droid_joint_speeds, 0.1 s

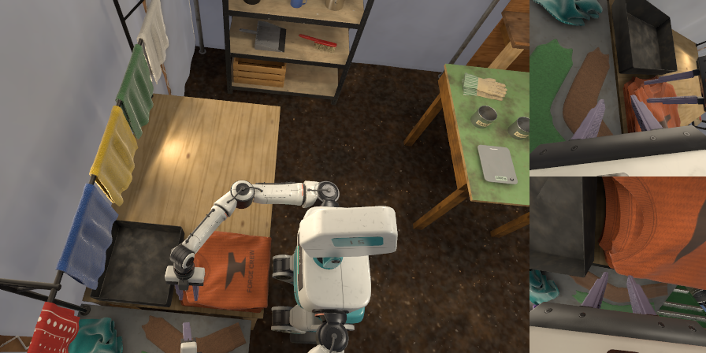R joints 94 0 -87 57 102 -78 -32, 537 111 912, 0 34 -94, -100 1 0, 44. L joints 86 65 -80 94 -67 67 29, 528 244 924, 23 -56 -80, -1 -82 57, 61. Torso joints 281. Base. Camera 324 304 2304, -3 -46 -89, -100 -3 6

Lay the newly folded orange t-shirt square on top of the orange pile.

[-0.01, 0.25, 0.00, 0.27, -0.05, 0.03, 0.19, 0.65, 0.01, -0.24, 0.01, -0.16, 0.01, 0.06, -0.08, 0.52, 0.000, 0.000, 0.000, 0.16]
